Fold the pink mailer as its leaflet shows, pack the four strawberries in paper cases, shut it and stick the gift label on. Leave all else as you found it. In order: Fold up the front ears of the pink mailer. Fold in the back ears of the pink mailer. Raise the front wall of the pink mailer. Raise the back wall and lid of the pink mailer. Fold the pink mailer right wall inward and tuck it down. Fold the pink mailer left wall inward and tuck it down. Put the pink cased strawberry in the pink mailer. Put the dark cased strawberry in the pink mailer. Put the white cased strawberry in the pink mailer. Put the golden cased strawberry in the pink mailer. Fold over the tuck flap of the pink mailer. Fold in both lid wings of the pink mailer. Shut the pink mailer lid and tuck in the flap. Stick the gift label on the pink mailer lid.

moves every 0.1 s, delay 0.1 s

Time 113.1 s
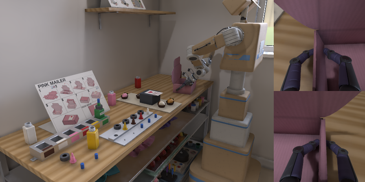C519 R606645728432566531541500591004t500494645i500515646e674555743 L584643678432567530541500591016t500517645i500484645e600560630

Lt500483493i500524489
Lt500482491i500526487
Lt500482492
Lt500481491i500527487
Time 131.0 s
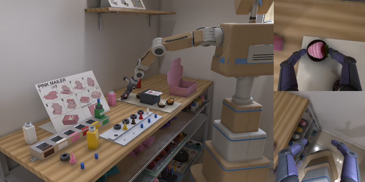C519 R704612692496587550598514484067t500458646i500541647e747519672 L475644639453586522543500591056t500528646i500455646e536544594

Lt500495500
Lt500495500
Lt500495500
Lt500495500
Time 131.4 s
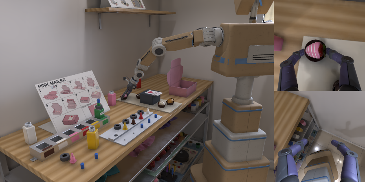C519 R704612692496587550598514484067t500458646i500541647e747519672 L475644638453586522543500591050t500522646i500455646e536544594

Lt500495500
Lt500495500
Lt500499499
Lt500496498i500507500
Lt500495498i500509500
hold
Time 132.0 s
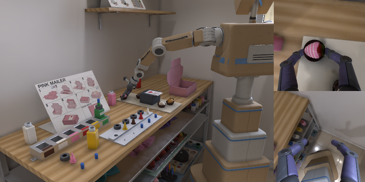C519 R704612692496587550598514484067t500458646i500541647e747519672 L475644638453586522542500591046t500519646i500456646e536544594

hold
L503486499
L504471498
L506457497
